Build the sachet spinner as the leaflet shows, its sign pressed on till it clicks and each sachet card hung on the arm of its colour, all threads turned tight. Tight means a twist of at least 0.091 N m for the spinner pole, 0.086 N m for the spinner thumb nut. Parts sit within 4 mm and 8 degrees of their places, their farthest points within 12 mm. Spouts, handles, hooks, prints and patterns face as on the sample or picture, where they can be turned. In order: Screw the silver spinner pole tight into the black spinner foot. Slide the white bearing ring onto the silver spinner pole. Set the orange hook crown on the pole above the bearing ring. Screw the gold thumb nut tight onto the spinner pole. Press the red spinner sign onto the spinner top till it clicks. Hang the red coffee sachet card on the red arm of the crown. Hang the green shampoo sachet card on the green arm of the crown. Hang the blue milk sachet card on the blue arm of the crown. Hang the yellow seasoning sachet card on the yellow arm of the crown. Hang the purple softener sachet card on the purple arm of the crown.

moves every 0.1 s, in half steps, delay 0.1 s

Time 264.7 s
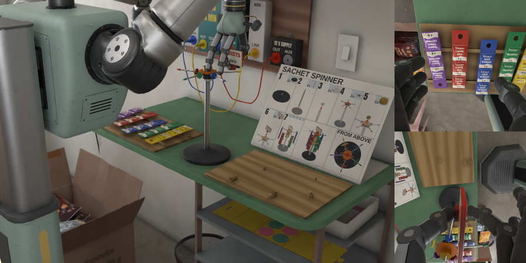C522 R522584593500600499429500430013t500484644i523578645m500515646r477578645e522499520 L450626705500600500565500424095t500557645i523445646m500445647r477445647e392533662

R448486604501488502500
R452488594502490499500
R459494579502492499500t500507498i500501500m500489496
R468500559t500506498m500490496
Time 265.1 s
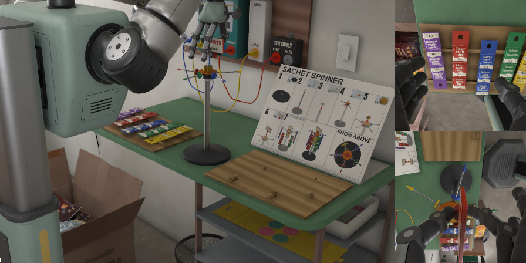C522 R511582615500600499435500424014t500483645i523577645m500515646r477577645e510499540 L450627705500600500565500424095t500557645i523445646m500445647r477445647e392533662

R480512540503498501500
R488516523503498501500
R496514512
R498508504
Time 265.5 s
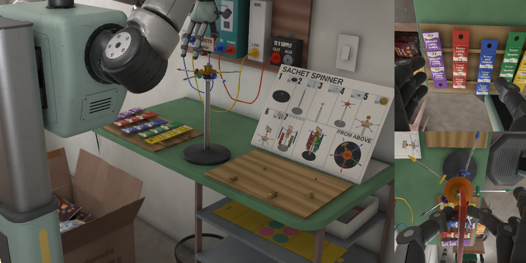C522 R506584624500600500437500423014t500483645i523578645m500515646r477577645e507502547 L450626705500600500565500424095t500557645i523445646m500445647r477445647e392533662

R499502498
hold
hold
hold
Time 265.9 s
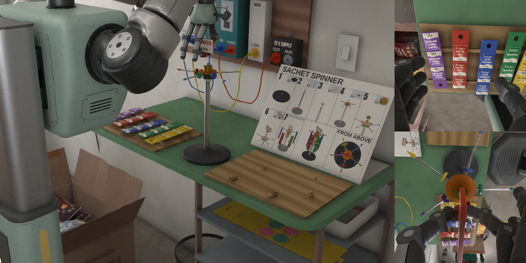C522 R506585625500600500437500423014t500483645i523578645m500515646r477577645e507503547 L450626705500600500565499424095t500557645i523445646m500445647r477445647e392533662

hold
hold
R501500495
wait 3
R505502492498500501500t500508497m500488495
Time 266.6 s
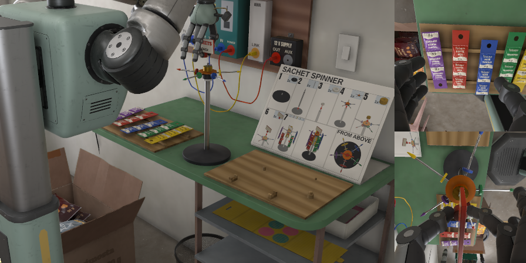C522 R507585624500600500437500423014t500483645i523578645m500515646r477577645e507503547 L450626705500600500565500424095t500557645i523445646m500445647r477445647e392533662

R508504490m500487495
R513510487497502502500t500509497
R516514484494504506500
R511514487
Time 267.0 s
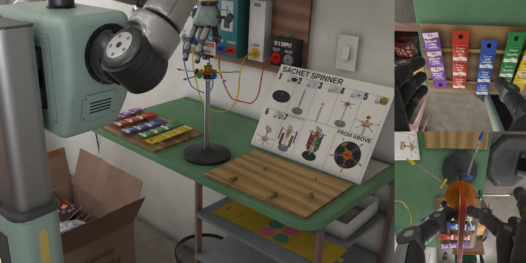C522 R509588622497600497436496424014t500483645i523578645m500515646r477577645e509504547 L450626705500600500565499424095t500557645i523445646m500445647r477445647e392533662

R505514492
R501512495
R500510496
R500508496
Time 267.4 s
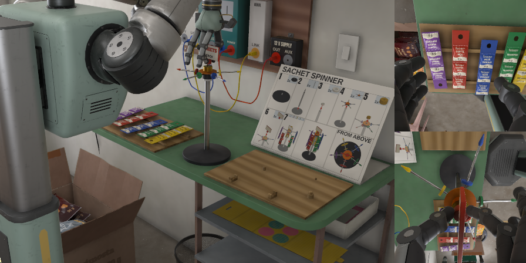C522 R510591622497600497435495424014t500483645i523578645m500515646r477577645e511505547 L450626705500600500565500424095t500557645i523445646m500445647r477445647e392533662

R501506497
hold
hold
Rt500507498m500489496
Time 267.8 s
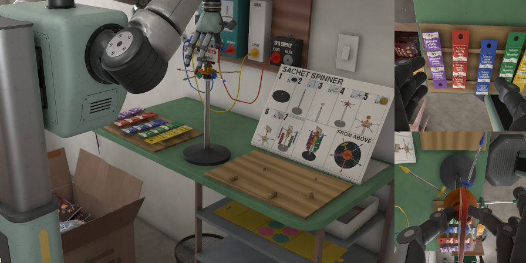C522 R510591622497600497435495424014t500484645i523578645m500515646r477577645e511506547 L450626705500600500565500424095t500557645i523445646m500445647r477445647e392533662

Rt500502499m500496499
Rt500499500m500501500
hold
Rt500499500
Rt500499500m500500499
Rt500497500m500502500
Rt500496500
Rt500498500m500502500
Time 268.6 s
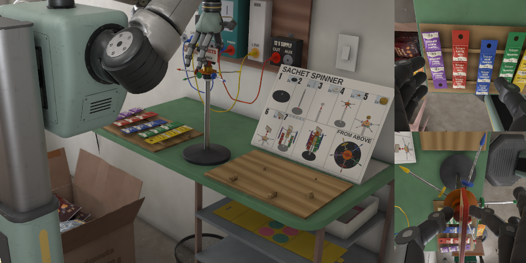C522 R510592622497600497435495424020t500480645i523578645m500519646r477577645e511506547 L450626705500600500565500424095t500557645i523445646m500445647r477445647e392533662

Rt500499500i500506497r500506497
Ri500514492r500513493
R498490497t500499500i500516491r500514492
R497478495i500515490r500513492
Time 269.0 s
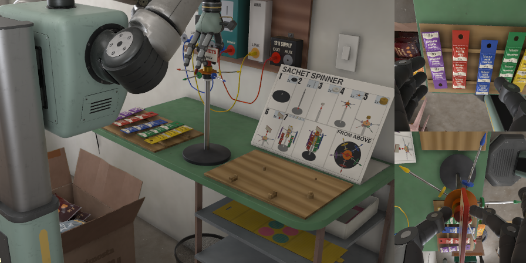C522 R510591622497600497435495424023t500479645i523589639m500520646r477588640e511505547 L450626705500600500565500424095t500557645i523445646m500445647r477445647e392533662

R497462495502500496500i500512491r500511492
R495452496i500508493r500509494
R495446496503500498500i500505495r500507495
R496448498503500498500r500505496
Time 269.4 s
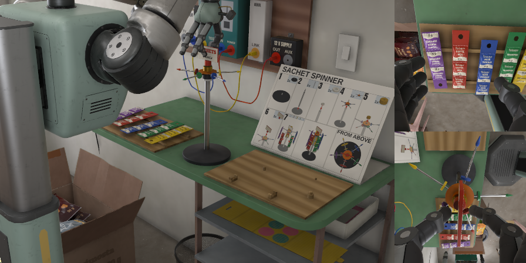C522 R509581622499600498435498424023t500479645i523600631m500520646r477600631e507501545 L450626705500600500565499424095t500557645i523445646m500445647r477445647e392533662

R498460497503500498500i500502499
R498474497i500501500r500502498
R500486496i500501500r500503497
hold
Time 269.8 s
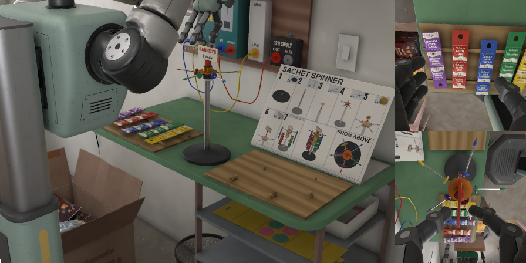C522 R509575622500600500435500424023t500478645i523603629m500520646r477600631e504498544 L450626705500600500565500424095t500557645i523445646m500445647r477445647e392533662

hold
Rt500501500m500499500r500502498
Rt500505500m500496500
hold
Rt500505500m500496500r500503497
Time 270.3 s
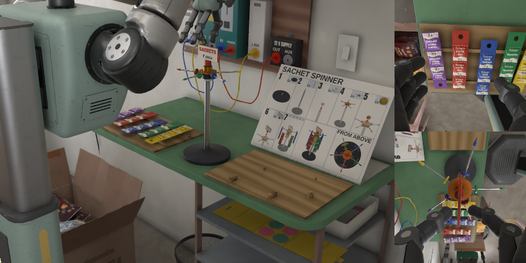C522 R509575622500600500435500424018t500481645i523602630m500517646r477599632e504498544 L450626705500600500565500424095t500557645i523445646m500445647r477445647e392533662

Rt500505500m500496500
Rt500505500m500496500
Rt500505500m500496500
Rt500505500m500495500
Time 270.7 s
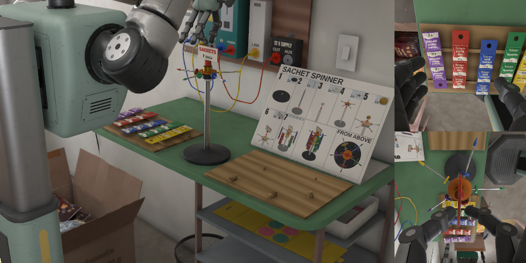C522 R509575622500600500435500424008t500487645i523602630m500513646r477599632e504498544 L450626705500600500565500424095t500557645i523445646m500445647r477445647e392533662

Rt500505500
Rt500505500m500495500
Rt500505500m500495500
Rm500495500
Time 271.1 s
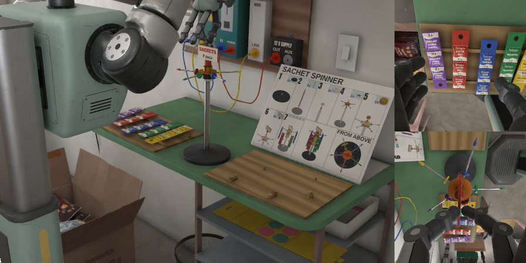C522 R509575622500600500435500424000t500492645i523602630m500508647r477599632e504498544 L450626705500600500565500424095t500557645i523445646m500445647r477445647e392533662

Rt500504499m500494498r500503497
Rt500507497i500495504m500489495r500498501
Rt500504498i500494505m500494497r500497502
R500504496
R500508496r500501499
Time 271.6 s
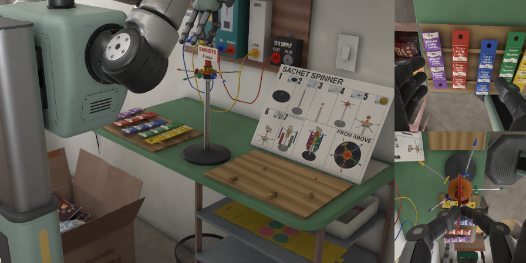C522 R509575622500600500435500424000t500493645i523595635m500507647r477593637e504499544 L450626705500600500565500424095t500557645i523445646m500445647r477445647e392533662

R501512497m500495498
R501516497
R500516496t500503499
R500516496t500502499m500496498
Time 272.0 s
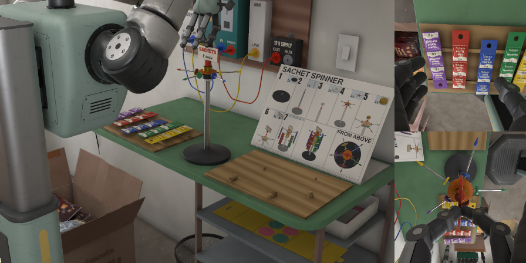C522 R509578622500600500435500424000t500494644i523594637m500506646r477592638e506500544 L450626705500600500565500424095t500557645i523445646m500445647r477445647e392533662

R500518496t500504498i500503497m500493497r500505496
R500522496i500504497r500506495
R500526496i500505496
R500528496r500506495
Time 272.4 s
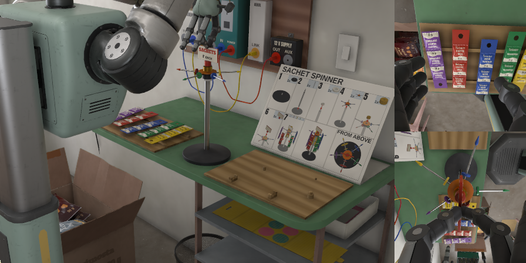C522 R509579622500600501435501424000t500495643i523594636m500505645r477593637e507500544 L450626704500600500565500424095t500557645i523445646m500445647r477445647e392533662

hold
hold
R500520496t500503500i500503497r500505496
R500512496t500497501i500504497m500499500r500506495
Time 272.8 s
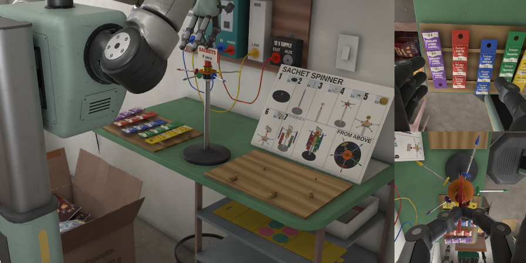C522 R509579622500600501435501424000t500495643i523596635m500506645r477595636e507500544 L450626704500600500565500424095t500557645i523445646m500445647r477445647e392533662

R500502496t500491502i500507494m500506501r500506495
R500490496t500490502i500506494m500508501r500507494e483494503
R500482496t500489502i500504496m500509501r500507494
R499480494t500494501i500502498r500504496
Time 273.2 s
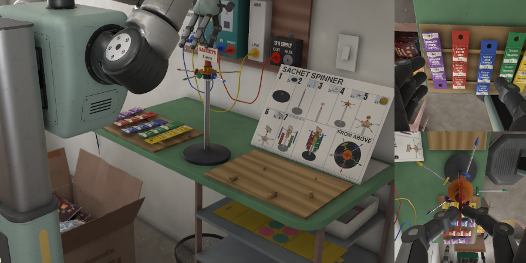C522 R509577622500600500435500424008t500486645i523601630m500512646r477601631e504499544 L450627705500600499565499424095t500557645i523445646m500445647r477445647e392533662

R499488494m500502500r500502498
hold
hold
hold
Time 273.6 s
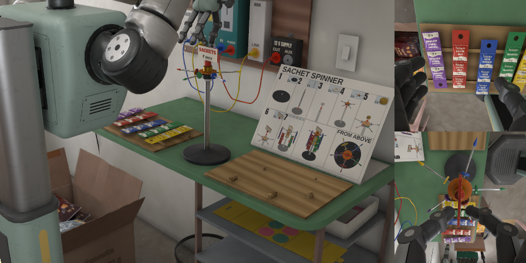C522 R509576622500600500435500424013t500484645i523603629m500515646r477602629e504498544 L450626705500600500565500424095t500557645i523445646m500445647r477445647e392533662

R498498497
hold
R497498495
R498498497
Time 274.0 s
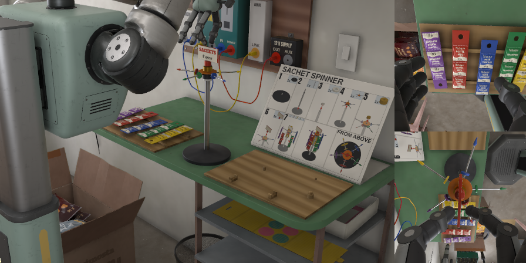C522 R508576622500600500435500424013t500484645i523603629m500515646r477602629e504498544 L450626705500600500565500424095t500557645i523445646m500445647r477445647e392533662

hold
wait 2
Li500497500m500499500r500497500
Lt500505501i500488499m500494500r500486498
Lt500508502i500468493m500488500r500474494
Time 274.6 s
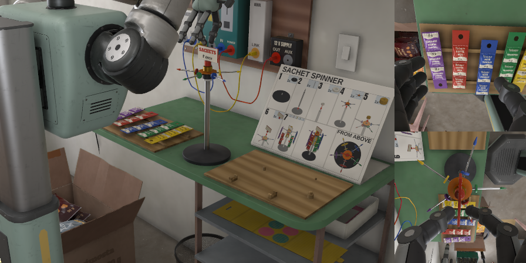C522 R508576622500600500435500424013t500484645i523603629m500515646r477602629e503498544 L450626705500600500565500424096t500558645i523443646m500444647r477443647e392533662

Lt500513501i500465489m500484499r500462486
Lt500513500i500468486m500487499r500467485
Li500481488r500478487
Lt500506499i500489492
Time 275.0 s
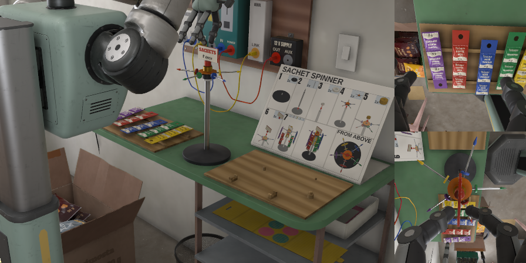C522 R508576622500600500435500424013t500484645i523603629m500515646r477602629e503498544 L450626705500600500565500424126t500571646i523404635m500427646r477404634e392533662

hold
Li500496496
R502498492 L500504496t500497500i500498498m500504501
R507498489 L500512496t500493500m500508500
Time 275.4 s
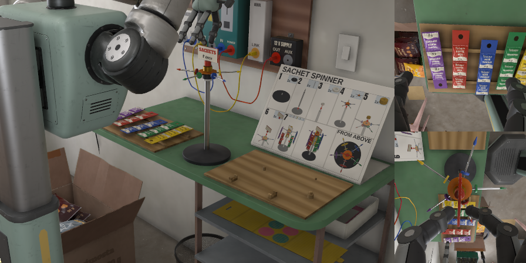C522 R508576622500600500435500424013t500484645i523603629m500515646r477602629e504498544 L450626705500600500565500424126t500575645i523398630m500426646r477398629e392534662

R516500481 L500532496t500490500m500511500
R529500471 L501558497t500490500m500511500
R539500465 L501574497t500491500m500510500e511554514
R544498460 L501576497t500492499m500511500e510554513
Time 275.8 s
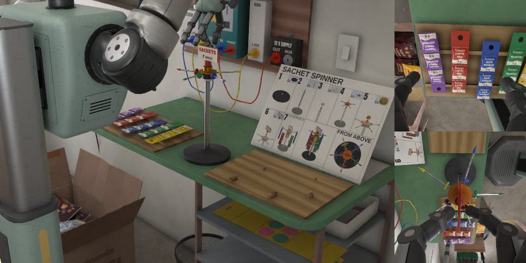C522 R513576618500600500435500424013t500484645i523603629m500515646r477602629e508497539 L450636705500600499565500424108t500564646i523399631m500439647r477398629e393540664

R543498458 L498564497t500494499m500511500e510542508
R539498460 L498538497t500494499m500511500
R532498467 L498518497t500493500m500511497
R522498478 Lt500492500m500512492
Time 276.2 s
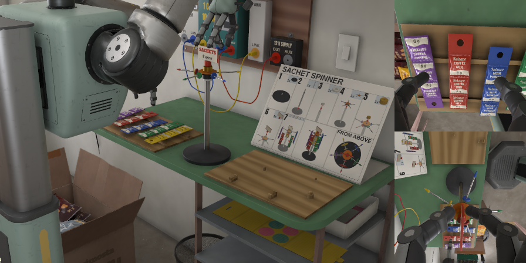C522 R522576610500600500435500424013t500484645i523603629m500515646r477602629e513497532 L450649705500600499566500424087t500557645i523399631m500452647r477398629e393546666

R512498488 Lt500491500m500512488
R503500493 Lt500491499m500505493
Lt500491496m500504494
Lt500491492m500503495
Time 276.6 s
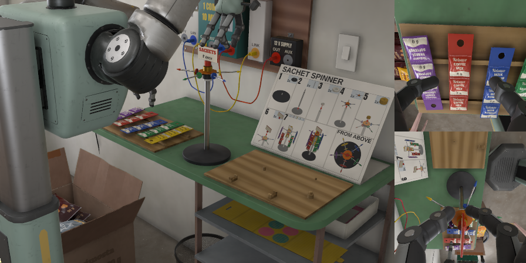C522 R525576608500600500435500424013t500484645i523603629m500515646r477602629e513497531 L450649705500600500566500424066t500548645i523399631m500464636r477398629e393547666

Lt500491490
Lt500493491
hold
R501500497 L501496495t500498496
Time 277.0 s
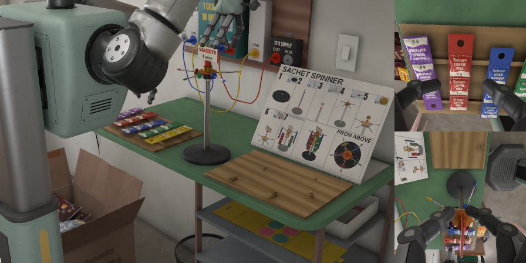C522 R525576608500600500435500424013t500484645i523603629m500515646r477602629e513497531 L450649705500600500566500424051t500537635i523399631m500468632r477398629e393547666

Lt500499496
Lt500500502i500499499m500504499r500501501
Lt500502502i500498498m500499500r500499500
Lt500500501m500501500
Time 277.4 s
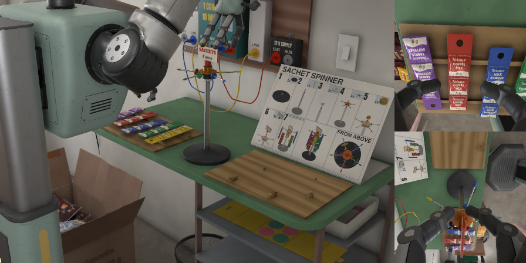C522 R525576608500600500435500424013t500484645i523603629m500515646r477602629e513497531 L450649704500600500566500425048t500535632i523400631m500469631r477398629e393546666

L501500497t500499498i500497497m500498501
L498510497503500501500
L494526494504498502500t500499498m500499500
L492548491504494502500i500496497e503538505
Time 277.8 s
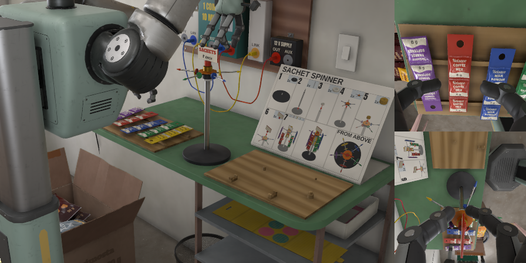C522 R525576608500600500435500424013t500484645i523603629m500515646r477602629e513497531 L450652704499600501566501425049t500535631i523400631m500468632r477397629e394548666

L489564490505494501500e501548506
L491560493505496501500i500498498e505542504
L497542495
L500528496
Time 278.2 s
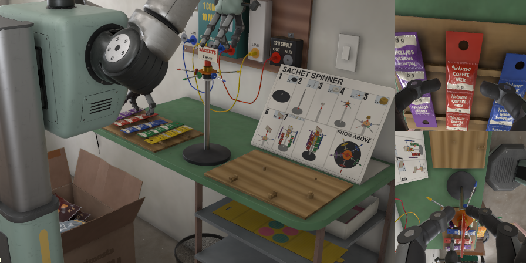C522 R525576608500600500435500424013t500484645i523603629m500515646r477602629e513497531 L448664704498600504568504427049t500534630i523397629m500468632r477397629e394556667

L500516496
hold
L499500498
hold
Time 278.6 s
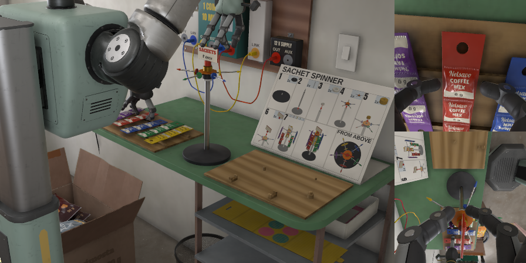C522 R525576608500600500435500424013t500484645i523603629m500515646r477602629e513497531 L448667703498600504568504427049t500534630i523397629m500468632r477397629e394558667

hold
Lt500499499m500501499
Lt500495499m500505499
hold
Lm500504500
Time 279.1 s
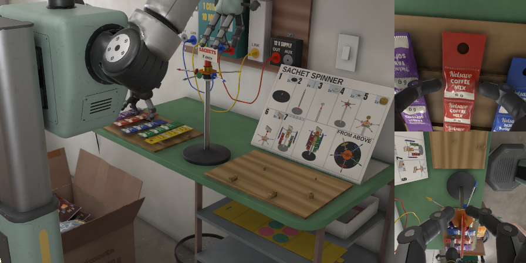C522 R525576608500600500435500424013t500484645i523603629m500515646r477602629e513497531 L448667704498600504568504427043t500531629i523397629m500471631r477397629e394558667

Lt500497500m500505500
Lt500494500m500505500
Lt500498500m500502499
Lt500496499i500503503m500505498r500503503
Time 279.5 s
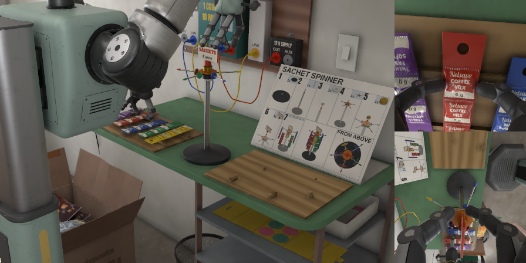C522 R525576608500600500435500424013t500484645i523603629m500515646r477602629e513497531 L448667703498600504568504427038t500529629i523397629m500473631r477397629e394557667

L499498498i500506505m500506497r500506505
L499494498i500506505r500506505
L501488497i500505504r500505504
L500478496i500506504r500506504
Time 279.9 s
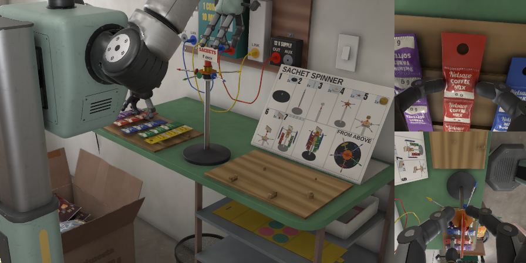C522 R525576608500600500435500424013t500484645i523603629m500515646r477602629e513497531 L448666704498600504568504427038t500529629i523403634m500473631r477403634e394557667

L500466496502498499500i500506504r500505504
L501458495501494497500i500506504r500505504
R500498496 L501454490498486497500i500504503r500505503
L503448477494464490500i500503502r500501501
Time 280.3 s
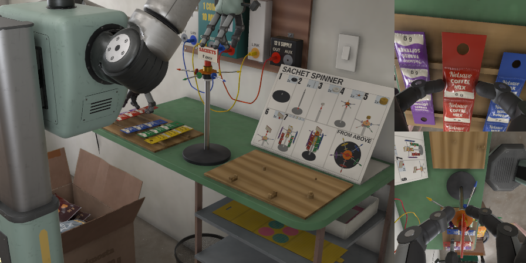C522 R525576608500600500435500424013t500484645i523603629m500515646r477602629e513497531 L449658703500600504572503431038t500529629i523409638m500473631r477409638e390553667

L504448465490440483500
L505454457488428479500r500501500
L505460455483424480500r500498498
L507468454479424480500
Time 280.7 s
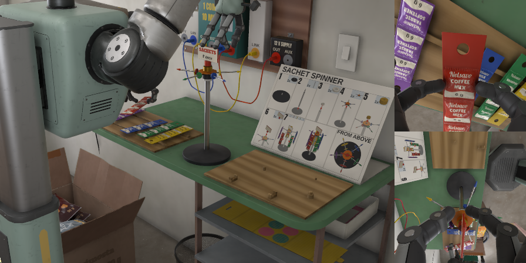C522 R525576608500600500435500424013t500484645i523603629m500515646r477602629e513497531 L450648695514599498596486475038t500529629i523411639m500473631r477410639e376553667

L507472454475424482500t500496498m500506498r500501501
L507476456474426483500
L508478458469426484500e448514491
L506480459466428486500r500501500
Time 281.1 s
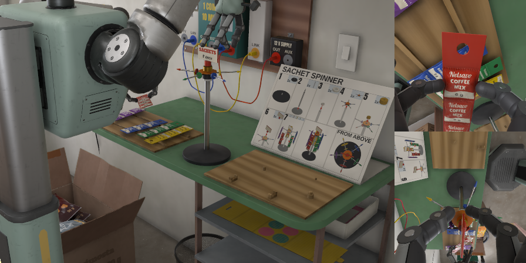C522 R525576608500600500435500424013t500484645i523603629m500515646r477602629e513497531 L452642686531595490590474534038t500529629i523411639m500473631r477410639e363557665

L506480459464428487500r500499499
L504482460461430489500
L505480462457432491500r500501500
L506480464455434492500
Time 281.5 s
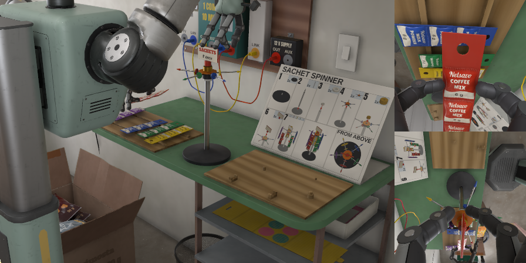C522 R525576608500600500435500424013t500484645i523603629m500515646r477602629e513497531 L453638677546587484556486581038t500529629i523411639m500473631r477410639e352561662

L506482464453434491500
L506482464449438493500
L505482462446440495500
L503482463444440496500
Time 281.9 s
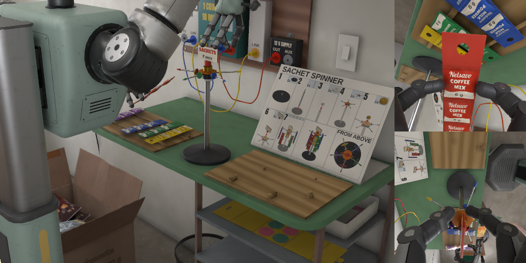C522 R525576608500600500435500424013t500484645i523603629m500515646r477602629e513497531 L455634670560577477512519597038t500529629i523411639m500473631r477412639e343564658

L504482465442442497500
L506482464440446497500
L506484464436450499500
L504482465434452500500
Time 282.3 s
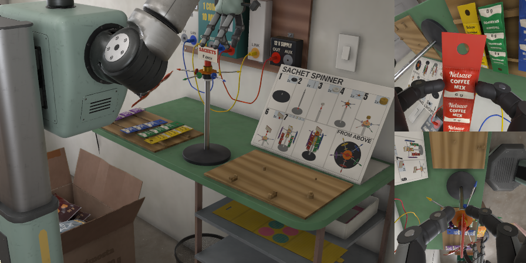C522 R525576608500600500435500424013t500484645i523603629m500515646r477602629e513497531 L456631662571564472475561576038t500529629i523411639m500473631r477412639e336565654

L504482465433454501500
L505482462431458502500
L505482462429460503500
L507482461428462504500
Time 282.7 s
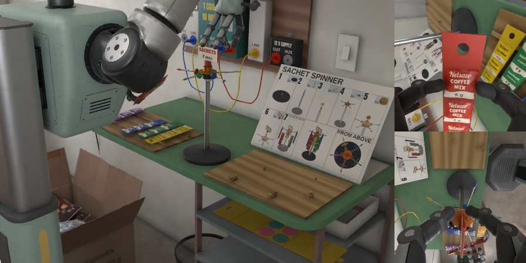C522 R525576608500600500435500424013t500484645i523603629m500515646r477602629e513497531 L458627655581549467457587524038t500529629i523411639m500473631r477412639e331566651

L507482461426466505500
L506480459424470506500
L508480458423472504500
L508480455421476505500
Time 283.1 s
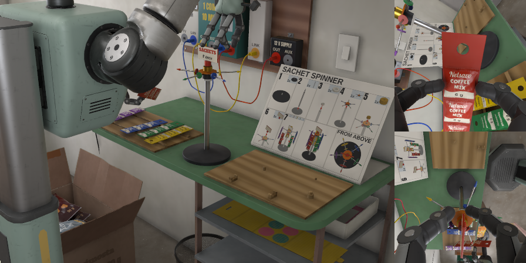C522 R525576608500600500435500424013t500484645i523603629m500515646r477602629e513497531 L459622646588532464455582463038t500529629i523411639m500473631r477412639e328567649

L508480455422480507500
L512478453421482508500
L513476452421486508500
L520474448420490506500
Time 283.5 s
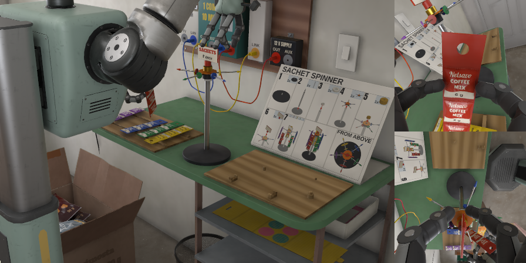C522 R525576608500600500435500424013t500484645i523603629m500515646r477602629e513497532 L462618637591514462459542419038t500529629i523411639m500473631r477412639e329569649

L531476446422494507500e532522523
L541484459443498506500e546518531
L547488474463498504500e550522528
L538494486
